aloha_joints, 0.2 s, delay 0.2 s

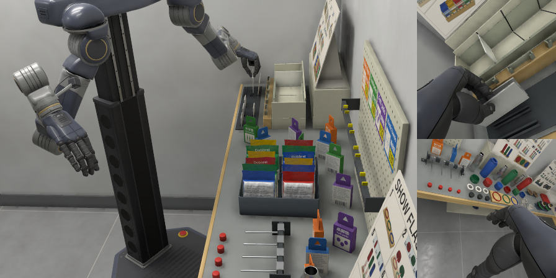R joints 104 37 -41 120 62 -109 -22, 290 -444 1109, 0 -1 -100, 100 0 0, 96, tips 15 -12 123, 21 106 124, 4 106 125, -13 107 122, -28 104 102. L joints 98 44 43 51 16 -93 -98, -10 694 899, 12 7 -99, -84 -53 -14, 0, tips 16 -40 124, 24 -54 125, 7 -52 125, -10 -40 60, -21 -39 54. Torso joints 696. Base. Camera 1258 -972 1708, -61 63 -48, 75 65 -9
[1.717, 0.767, 0.754, 0.885, 0.281, -1.622, -1.715, 0.00, 0.016, -0.040, 0.124, 0.024, -0.054, 0.125, 0.007, -0.052, 0.125, -0.010, -0.040, 0.060, -0.021, -0.039, 0.054, 1.810, 0.653, -0.721, 2.091, 1.077, -1.901, -0.382, 1.00, 0.015, -0.012, 0.123, 0.021, 0.106, 0.124, 0.004, 0.106, 0.125, -0.013, 0.107, 0.122, -0.028, 0.104, 0.102, 0.696, 0.000, 0.000, 0.000]

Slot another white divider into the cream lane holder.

[1.716, 0.770, 0.753, 0.892, 0.281, -1.632, -1.709, 0.00, 0.017, -0.053, 0.120, 0.023, -0.048, 0.123, 0.006, -0.046, 0.122, -0.011, -0.042, 0.056, -0.021, -0.040, 0.053, 1.810, 0.653, -0.721, 2.090, 1.077, -1.901, -0.382, 1.00, 0.015, -0.012, 0.123, 0.021, 0.106, 0.124, 0.004, 0.106, 0.125, -0.013, 0.107, 0.122, -0.028, 0.104, 0.102, 0.696, 0.000, 0.000, 0.000]
